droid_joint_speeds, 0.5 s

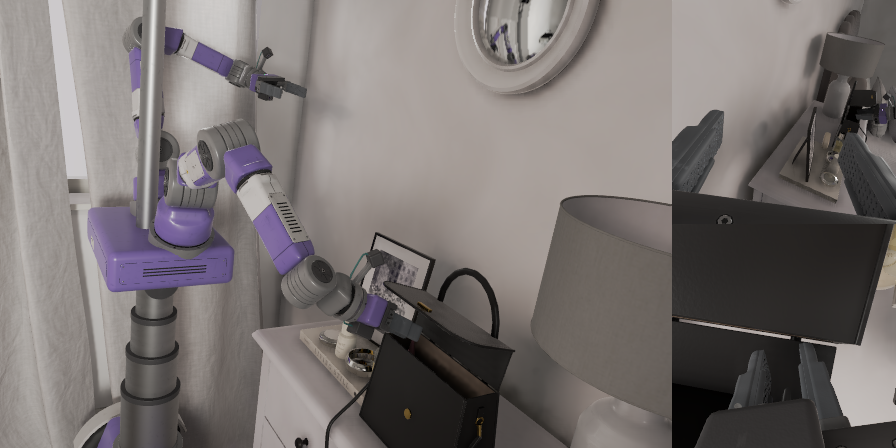R joints 98 38 23 76 64 52 36, 278 -732 1083, 89 -14 -44, -1 95 -32, 26. L joints -5 -11 -12 120 69 65 69, 382 95 1412, 38 -92 -11, -92 -38 -4, 94. Torso joints 330. Camera -352 -1485 1551, 49 82 -28, 87 -48 13

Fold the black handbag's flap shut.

[0.29, -0.13, 0.13, 0.19, 0.20, 0.00, -0.87, 0.72, 0.00, 0.00, 0.00, 0.00, 0.00, 0.00, 0.00, 0.00, 0.000]
